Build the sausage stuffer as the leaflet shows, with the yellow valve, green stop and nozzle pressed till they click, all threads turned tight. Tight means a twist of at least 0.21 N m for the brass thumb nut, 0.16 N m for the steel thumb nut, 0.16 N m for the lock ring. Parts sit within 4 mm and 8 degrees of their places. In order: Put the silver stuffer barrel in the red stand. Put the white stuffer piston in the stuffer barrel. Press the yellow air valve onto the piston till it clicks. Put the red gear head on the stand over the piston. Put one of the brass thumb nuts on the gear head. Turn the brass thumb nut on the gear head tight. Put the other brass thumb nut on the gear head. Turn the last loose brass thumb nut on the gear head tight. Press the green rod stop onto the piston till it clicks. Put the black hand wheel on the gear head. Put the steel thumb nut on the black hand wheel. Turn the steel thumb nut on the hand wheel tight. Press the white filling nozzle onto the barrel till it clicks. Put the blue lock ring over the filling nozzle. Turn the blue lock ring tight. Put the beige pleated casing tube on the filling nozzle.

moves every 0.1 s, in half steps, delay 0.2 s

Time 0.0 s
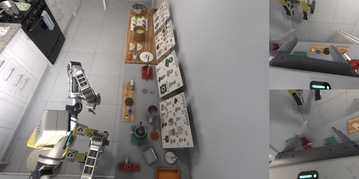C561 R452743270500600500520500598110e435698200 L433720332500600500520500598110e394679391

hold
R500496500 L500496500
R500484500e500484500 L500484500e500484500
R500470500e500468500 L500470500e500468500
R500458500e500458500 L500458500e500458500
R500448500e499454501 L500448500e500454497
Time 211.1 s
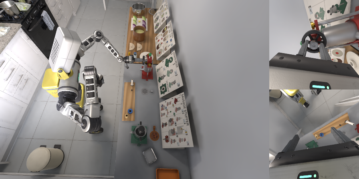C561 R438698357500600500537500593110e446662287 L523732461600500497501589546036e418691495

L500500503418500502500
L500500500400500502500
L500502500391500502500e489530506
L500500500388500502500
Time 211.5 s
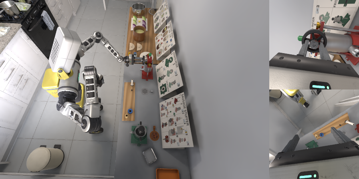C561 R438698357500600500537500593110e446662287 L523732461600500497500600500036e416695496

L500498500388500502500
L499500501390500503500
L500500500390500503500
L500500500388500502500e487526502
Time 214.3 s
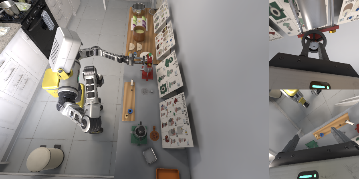C561 R438698357500600500537500593110e446662287 L523732461600501497503455589028e402734490

L500500503557500498500
L500500503586500499500
L501500501606498498500
L501500501616500496500
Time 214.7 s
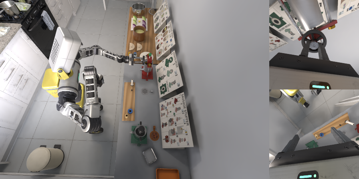C561 R438698357500600500537500593110e446662287 L523732461600501497502431573028e402732492

L501500501617500498500
L501500501616500496500e515454514
L501502501616500496500
L501502501616500496500
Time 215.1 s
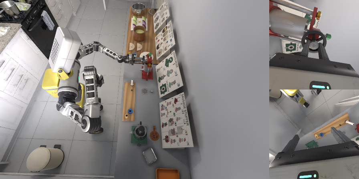C561 R438698357500600500537500593110e446662287 L523732461600501498501400495028e405723496

L501502501616500496500
L501502501619500496500
L501502501619500496500e514466502
L501502501616500496500
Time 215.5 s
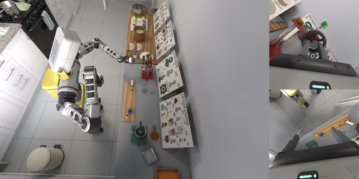C561 R438698357500600500537500593110e446662287 L523731461600500498499441419028e408715497

L500504503616500496500
L500504503617500498500
L500504503617500498500e517464497
L502504504616500499500
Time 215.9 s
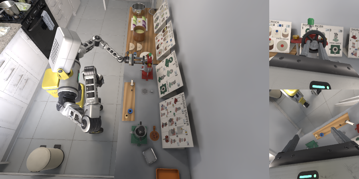C561 R438698357500600500537500593110e446662287 L523731461600499498498525403028e411708498

L502502504615500498500
L502502504599500497500
L502502504579498498500
L502502504566498499500
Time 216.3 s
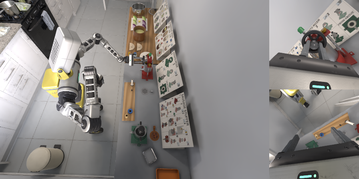C561 R438698357500600500537500593110e446662287 L524731461600499497499590456028e414700497

L502502504557498498500
L502502504537498499500e506484497
hold
hold
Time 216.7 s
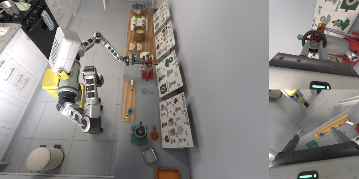C561 R438698357500600500537500593110e446662287 L524732461600499497501600502029e416696496

L500502503503500500514
hold
hold
L500500497500500500500
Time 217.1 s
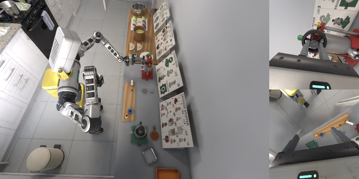C561 R438698357500600500537500593110e446662287 L524732462600499497501600504043e416696496

hold
hold
hold
L474500498499500501500
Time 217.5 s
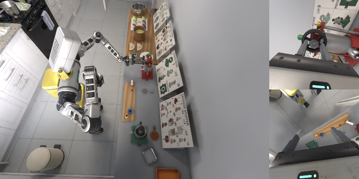C561 R438698357500600500537500593110e446662287 L524732461600499497501600504043e416696496

L447502495494498503500
L436502484478494512500
L437506465460492522500
L442506456450488527500
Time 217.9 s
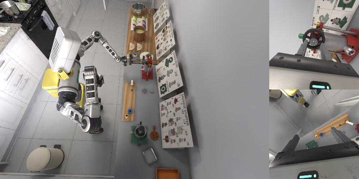C561 R438698357500600500537500593110e446662287 L514732460600504499496600496043e410695499

L449508455447482530500e499480499
L453510456446478531500
L456510459446476529492
L459512459447472527500
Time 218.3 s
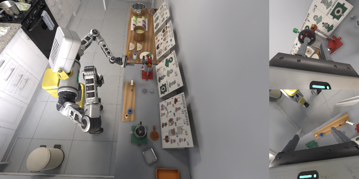C561 R438698357500600500537500593110e446662287 L504733451597523505480590462043e408692500

L462514459448468526500
L469518457451466526500
L475524457451464526500
L485530458454460525500
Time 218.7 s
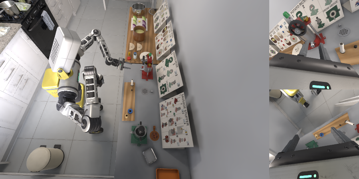C561 R438698357500600500537500593110e446662287 L494737441587548512478559422035e415691496

L495536459457458523500
L506542462460454522500
L514546464461452521500e551518452
L523548467464450521500
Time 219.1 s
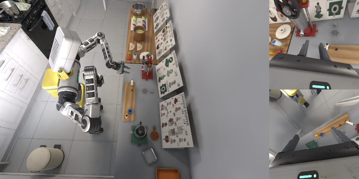C561 R438698357500600500537500593110e446662287 L492743433574565517495531405035e423693490

L527550468467450521500
L529550469471452516500
L528552474476458513500
L518550481485470510500
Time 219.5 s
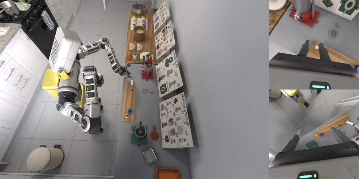C561 R438698357500600500537500593110e446662287 L497754426554581522530507405035e434698479

L510546490492484506500
L504528496497494500500
L501508499500498500500
hold
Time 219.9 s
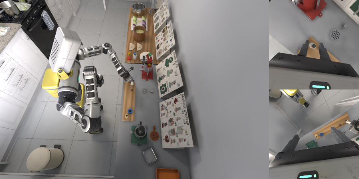C561 R438698357500600500537500593110e446662287 L501764422544587524548500412035e439705470

hold
hold
L500516500
L499534501
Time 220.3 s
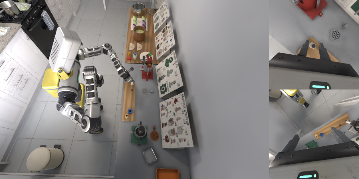C561 R438698357500600500537500593110e446662287 L501764422544587524548500412035e439706469

L499544501
L500542500
L501538499
L500532500
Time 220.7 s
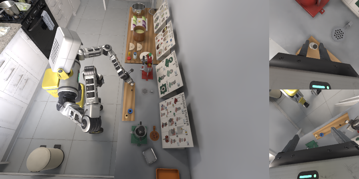C561 R438698357500600500537500593110e446662287 L501772423544587524548500412035e439709469

L499518499
hold
hold
L500500500500500500466
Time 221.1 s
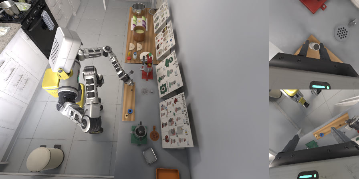C561 R438698357500600500537500593110e446662287 L501777422544587524548500412035e438712468

hold
hold
hold
hold
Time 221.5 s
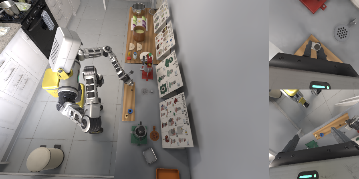C561 R438698357500600500537500593110e446662287 L501777422544587524548500412017e438712468

hold
L500476503
L499452504499498499500
L500450514490484490500
L499464527484470482500
L500482538477460475500
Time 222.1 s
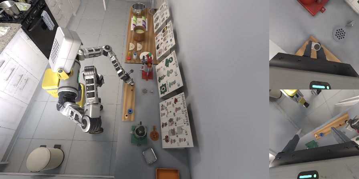C561 R438698357500600500537500593110e446662287 L501772423544587524548499413017e438710469

L500494544471454473500
L500502544468454473500
L500506541468456473500e464516538
L500506538467456471500
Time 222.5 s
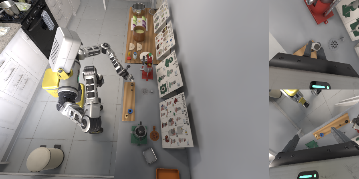C561 R438698357500600500537500593110e446662287 L501767430552582523569476432017e433711477

L500508535464456471500
L500508533462456473500
L500508533462458473500
L500508533460460473500
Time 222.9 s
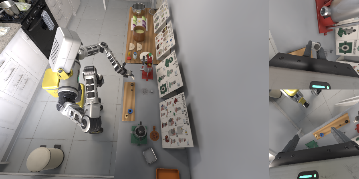C561 R438698357500600500537500593110e446662287 L500769440562575521578443472017e423717486

L500508533458462474500
L500508533458462474500
L500508533457462473500
L500508533454464473500
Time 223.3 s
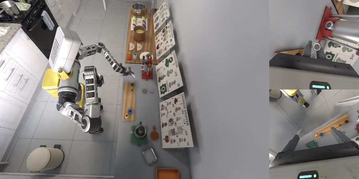C561 R438698357500600500537500593110e446662287 L500770446569569519569428510017e416721490

L500508533454466473500
L500508535453466475500
L498510537451468476500
L498512540451470476500e459512511
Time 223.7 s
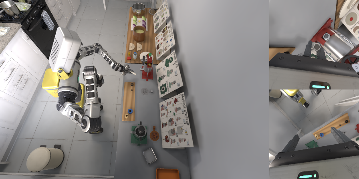C561 R438698357500600500537500593110e446662287 L500772454578560517542429556017e404728493

L500512541451472476500e461510510
L505510541454474479500e468512505
L511510538461478483500
L525506523473486488500
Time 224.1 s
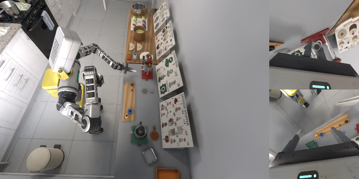C561 R438698357500600500537500593110e446662287 L500774461584552515518447583017e398730495

L533504509484492493500
L523500502493496496500
hold
hold
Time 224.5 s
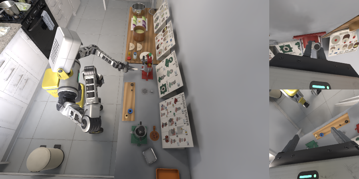C561 R438698357500600500537500593110e446662287 L506776467587547514503466594017e397733493

hold
hold
L513500498501502501500
L524498498
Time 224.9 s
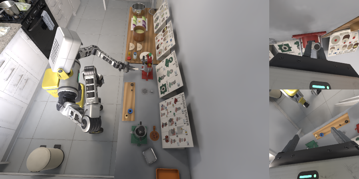C561 R438698357500600500537500593110e446662287 L506776467587547514503466594017e397733493

L525498499
L521498498
L517498499
L516500498
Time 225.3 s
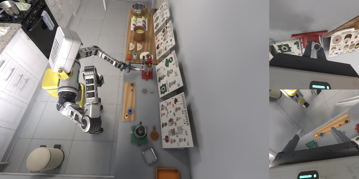C561 R438698357500600500537500593110e446662287 L510775467587547514504465594017e400734492

L513500501
hold
hold
hold
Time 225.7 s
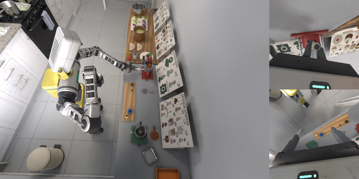C561 R438698357500600500537500593110e446662287 L513775467587547514504465594017e402734491

L508500500
L514500500
L518500501
L520500499
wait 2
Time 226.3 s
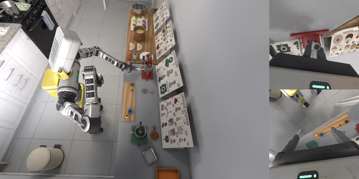C561 R438698357500600500537500593110e446662287 L514775467587547514504465594017e403734490

hold
L510500501
L506500500500500500500
L503500500
L499500499
